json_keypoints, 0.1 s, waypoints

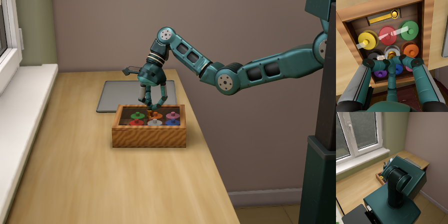R 407 482 106, 6 4 -100, 65 -76 1, 0, tips 0 0 144, 8 5 148, -8 5 148. Base. Camera -1132 600 710, 92 -11 -37, -12 -99 0
{"arm": {"points": [400.7, 477.4, 226.1, 400.9, 489.7, 106.3, 413.9, 474.5, 106.4], "thumb": [0.0, -0.3, 144.0], "index": [8.3, 4.8, 148.2], "middle": [-8.3, 4.8, 147.6]}, "base": [0.0, 0.0, 0.000]}

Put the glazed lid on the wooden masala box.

{"arm": {"points": [400.8, 477.6, 220.1, 396.9, 494.4, 100.3, 417.9, 469.8, 100.5], "thumb": [0.0, 9.8, 139.1], "index": [-14.6, -8.1, 131.3], "middle": [14.5, -8.1, 130.9]}, "base": [-0.6, 0.0, -0.001]}
